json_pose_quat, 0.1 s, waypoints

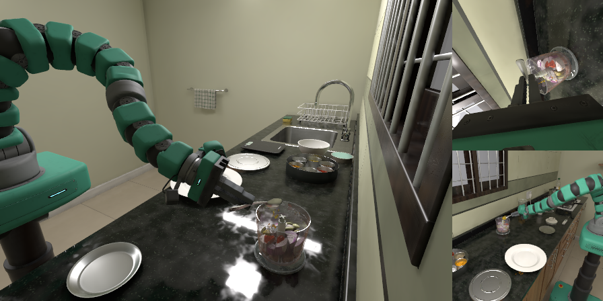R 681 196 156, 89 19 -41, -42 -2 -91, 6. Camera 846 -184 417, -46 82 -34, 87 49 -1
{"arm": {"position": [0.681, 0.196, 0.156], "rotation": [0.431, -0.636, 0.549, -0.327], "gripper": 0.006}}

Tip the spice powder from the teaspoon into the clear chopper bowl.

{"arm": {"rotation": [0.428, -0.646, 0.519, -0.361], "gripper": 0.000}}
